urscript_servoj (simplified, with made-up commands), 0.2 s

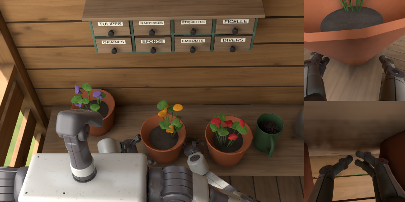R joints 10 51 -45 88 -54 -22 20, 584 -333 635, 86 8 -50, -9 100 0, 4, tips 0 -12 145, 12 11 147, -12 8 145. L joints 38 22 -78 94 20 -29 97, 510 -132 666, 35 -71 -61, -93 -36 -12, 126, tips 0 71 146, 12 -75 145, -12 -71 147. Torso joints 208. Camera -470 -264 2260, 62 6 -78, 3 -100 -5
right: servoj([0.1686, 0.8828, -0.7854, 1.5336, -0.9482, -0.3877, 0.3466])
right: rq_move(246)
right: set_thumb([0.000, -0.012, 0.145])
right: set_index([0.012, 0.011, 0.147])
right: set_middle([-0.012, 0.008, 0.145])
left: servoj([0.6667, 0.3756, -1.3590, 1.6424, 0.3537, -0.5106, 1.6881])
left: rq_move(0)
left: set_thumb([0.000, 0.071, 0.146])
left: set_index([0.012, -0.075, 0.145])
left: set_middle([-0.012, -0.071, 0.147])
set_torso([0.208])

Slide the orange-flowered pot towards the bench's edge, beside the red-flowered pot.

right: servoj([0.1515, 0.8866, -0.7903, 1.5582, -0.9500, -0.4125, 0.3401])
right: rq_move(234)
right: set_middle([-0.012, 0.019, 0.147])
left: servoj([0.6763, 0.3681, -1.3873, 1.6548, 0.3729, -0.5101, 1.6662])
left: rq_move(28)
left: set_index([0.012, -0.031, 0.152])
left: set_middle([-0.012, -0.070, 0.146])
